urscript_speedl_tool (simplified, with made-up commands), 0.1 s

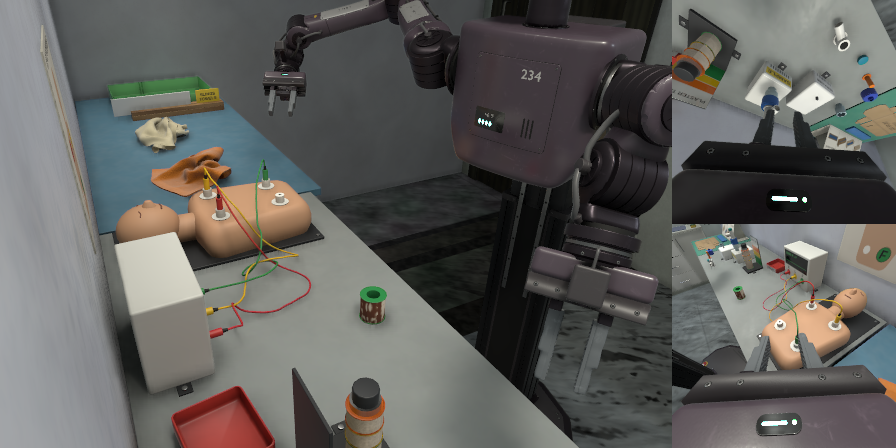R -141 385 1291, -6 50 -86, -100 -1 6, 40. L 235 388 381, -25 87 -43, 86 0 -51, 27. Base. Camera 1448, 0 49 87, 100 -1 0

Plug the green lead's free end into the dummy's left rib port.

right: speedl(in_tool([0.007, -0.004, -0.009, 0.00, 0.00, 0.00]), a=5)
right: rq_move(163)
left: speedl(in_tool([0.000, 0.000, 0.000, 0.00, 0.00, 0.00]), a=5)
left: rq_move(193)
set_base([0.000, 0.000, 0.00])
